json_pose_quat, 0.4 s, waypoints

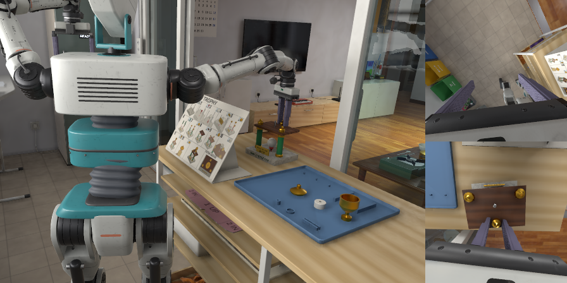R 422 -687 156, 0 0 -100, 95 31 0, 34. L 476 223 382, 0 0 -100, 0 -100 0, 128. Base. Camera -1092 -178 567, 94 -12 -32, -11 -99 5
{"right": {"position": [0.422, -0.687, 0.156], "rotation": [0.001, 0.587, 0.810, 0.000], "gripper": 0.034}, "left": {"position": [0.476, 0.223, 0.382], "rotation": [0.000, 1.000, 0.001, 0.000], "gripper": 0.128}, "base": [0.000, 0.000, 0.000]}

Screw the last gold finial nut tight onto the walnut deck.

{"right": {"rotation": [0.001, 0.583, 0.813, 0.000], "gripper": 0.017}}
